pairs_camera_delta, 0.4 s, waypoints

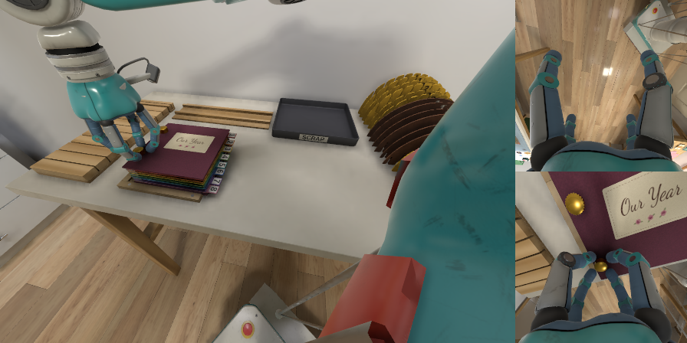R -226 -44 327, 0 69 72, 26 70 -67, 25, tips 0 -19 123, 19 0 123, 0 19 123, -19 0 123. L -518 91 -224, 0 70 72, 71 -50 50, 126, tips 0 73 123, 73 0 123, 0 -73 123, -73 0 123. Base. Head -45 46. Camera 249, 0 -70 -72

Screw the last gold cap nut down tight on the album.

R: position x=+0 y=+0 z=+0 rotation rx=+0.3 ry=-37.5 rz=-38.8 index index_x=+0 index_y=+0 index_z=+0 middle middle_x=+0 middle_y=-1 middle_z=+0 ring ring_x=+1 ring_y=+0 ring_z=+0 | L: position x=+0 y=+0 z=+0 | base forward=+0 left=+0 turn_left=+0.0 | head pan=+0.1 tilt=+0.0
